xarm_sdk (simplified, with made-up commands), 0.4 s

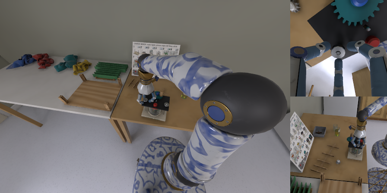R 381 198 148, 0 0 -100, -93 -38 0, 37, tips 0 -27 146, 23 14 146, -23 13 146. Base. Camera 16 160 624, 63 7 -77, 11 -99 0
arm.set_servo_cartesian([381.0, 197.6, 147.9, 179.8, 0.3, -68.0])
arm.set_gripper_position(222)
arm.move_thumb(0.0, -26.5, 146.5)
arm.move_index(22.8, 13.6, 146.3)
arm.move_middle(-23.2, 13.2, 146.2)
base.move(0.0, 0.0, 0.0)

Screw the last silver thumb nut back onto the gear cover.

arm.set_servo_cartesian([380.9, 197.6, 147.9, 179.8, 0.3, -68.3])
arm.set_gripper_position(147)
arm.move_thumb(0.0, -18.7, 146.5)
arm.move_index(17.1, 10.6, 146.3)
arm.move_middle(-17.1, 10.1, 146.2)
base.move(-0.2, 0.1, 0.0)
